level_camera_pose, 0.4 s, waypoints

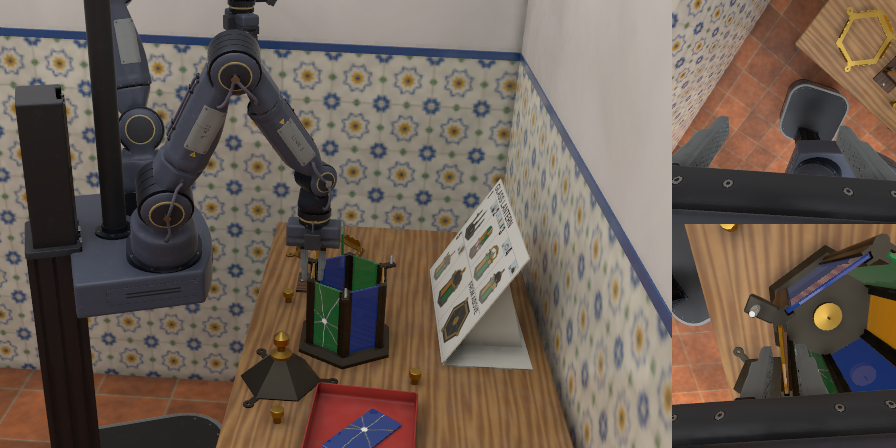R -18 877 1612, 0 100 0, 100 0 -6, 22. L -223 568 2192, 0 100 0, 51 0 -86, 110. Camera 1040, 2 43 90, 100 -4 0
R495719653500600500600500494022 L444642798500600500551500414110

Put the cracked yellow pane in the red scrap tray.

R495719653500600500600500494000
